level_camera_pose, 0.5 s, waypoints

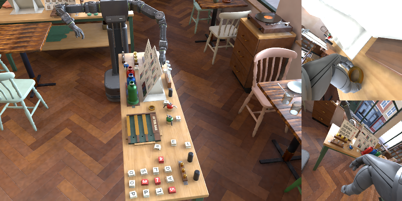R -659 1059 2081, 0 100 0, 93 0 -38, 50, tips 13 8 105, 20 71 106, 6 70 105, -8 34 56, -18 32 50. L 87 1299 1962, 0 100 0, 8 0 100, 43, tips 13 -12 105, 20 -68 105, 5 -68 105, -8 -33 50, -18 -33 45. Base. Camera 1312, 0 66 75, 100 1 0
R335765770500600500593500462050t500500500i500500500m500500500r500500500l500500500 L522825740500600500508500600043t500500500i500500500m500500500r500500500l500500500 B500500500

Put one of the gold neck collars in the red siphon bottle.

R335765770500600500593500462051i499500500 L522809741500600500508500600029t501484497i499508499m500508498r500500499l500499498
